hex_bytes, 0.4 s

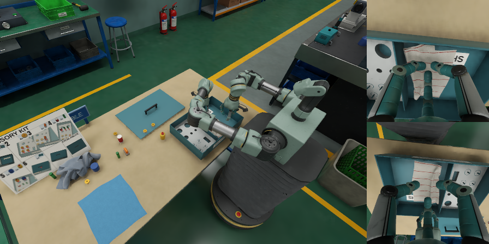R 328 873 796, 0 100 0, -94 0 -33, 40, tips 0 -28 146, 24 14 147, -25 14 147. L 180 979 924, 0 100 0, 18 0 98, 12, tips 0 15 146, 12 -7 145, -12 -6 145. Base. Camera 1062, 4 77 64, 100 -5 0

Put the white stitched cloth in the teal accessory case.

800800800800800800B7C8008008008008008008008008007FF7F894C800800800DC6800800800800800800800800800800800800
